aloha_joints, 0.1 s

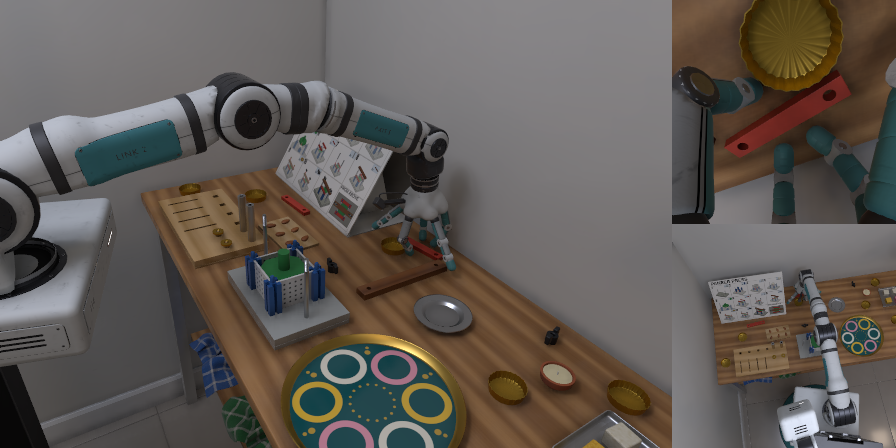R joints -17 72 39 1 62 -10, 798 225 840, 11 5 -99, 89 43 12, 47, tips 0 -40 147, 112 -37 130, 16 22 147, -16 22 147, -112 -36 130. Torso joints 665. Base. Camera 340 -638 1416, 24 84 -49, 96 -26 3
[-0.290, 1.261, 0.684, 0.020, 1.074, -0.172, 0.30, 0.000, -0.040, 0.147, 0.112, -0.037, 0.130, 0.016, 0.022, 0.147, -0.016, 0.022, 0.147, -0.112, -0.036, 0.130, 0.665, 0.000, 0.000, 0.000]

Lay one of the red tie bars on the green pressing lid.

[-0.289, 1.264, 0.685, 0.020, 1.068, -0.172, 0.24, 0.000, -0.035, 0.147, 0.112, -0.036, 0.130, 0.013, 0.018, 0.147, -0.012, 0.017, 0.147, -0.113, -0.037, 0.129, 0.665, 0.000, 0.000, 0.000]
